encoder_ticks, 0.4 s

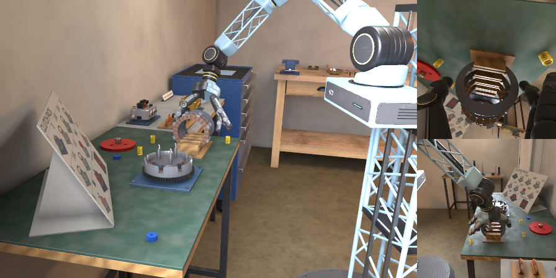R joints 74 57 40 105 -9 35 153, 595 -337 940, 25 42 -87, -96 24 -16, 147, tips 0 -86 176, 30 123 159, 0 84 178, -30 125 157. Torso joints 629. Base. Camera 664 1191 1353, -7 -95 -30, -100 6 3
2891,2696,2507,3237,1950,2451,3784,147,0,-86,176,30,123,159,0,84,178,-30,125,157,629,0,0,2048

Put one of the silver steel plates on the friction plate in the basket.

2887,2697,2500,3235,1949,2449,3787,147,0,-87,176,30,126,156,0,84,178,-30,125,157,629,0,0,2048
